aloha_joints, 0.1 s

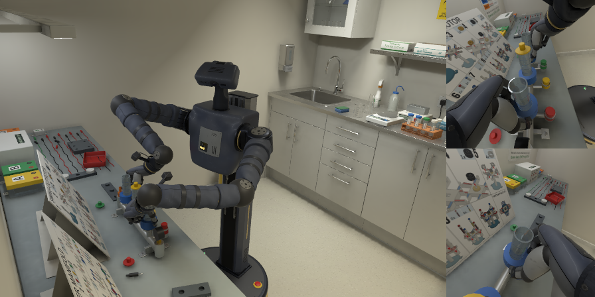R joints 112 8 -115 102 -90 105 12, 500 -84 106, 40 -4 -91, -11 -99 0, 33, tips 15 13 124, 15 78 125, 6 44 72, -10 40 64, -21 39 57. L joints 76 25 -61 59 110 -94 -40, 570 110 106, -40 -5 -91, -13 99 0, 33, tips 15 -14 124, 16 -80 125, 7 -44 71, -10 -41 64, -21 -39 58. Torso joints 636. Base. Camera 1217 929 793, -73 -57 -38, -63 78 4
[1.326, 0.444, -1.067, 1.025, 1.917, -1.643, -0.702, 0.34, 0.015, -0.014, 0.124, 0.016, -0.080, 0.125, 0.007, -0.044, 0.071, -0.010, -0.041, 0.064, -0.021, -0.039, 0.058, 1.950, 0.137, -1.999, 1.788, -1.570, 1.835, 0.211, 0.35, 0.015, 0.013, 0.124, 0.015, 0.078, 0.125, 0.006, 0.044, 0.072, -0.010, 0.040, 0.064, -0.021, 0.039, 0.057, 0.636, 0.000, 0.000, 0.000]

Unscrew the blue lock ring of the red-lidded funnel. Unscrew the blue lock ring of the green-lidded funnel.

[1.258, 0.604, -1.048, 1.295, 1.850, -1.394, -0.347, 0.18, 0.016, -0.033, 0.122, 0.016, -0.063, 0.123, 0.007, -0.044, 0.068, -0.010, -0.041, 0.061, -0.020, -0.040, 0.056, 1.992, 0.239, -2.025, 1.978, -1.767, 1.707, 0.003, 0.19, 0.016, 0.032, 0.122, 0.017, 0.061, 0.122, 0.006, 0.044, 0.068, -0.010, 0.040, 0.060, -0.020, 0.039, 0.055, 0.636, 0.000, 0.000, 0.000]
